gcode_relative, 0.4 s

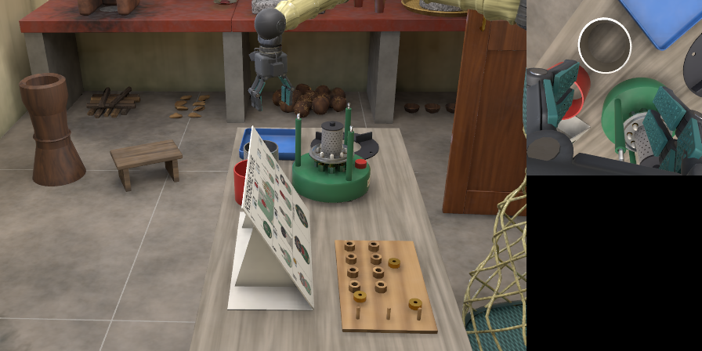R 812 -348 240, -1 1 -100, -97 -24 1, 84. Camera 1159 1412 943, -16 -87 -47, -98 19 -2

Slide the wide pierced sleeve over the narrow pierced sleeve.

G91 G1 X24.6 Y-17.6 Z-84.1 A-0.2 B-0.2 C0.7 S112.0
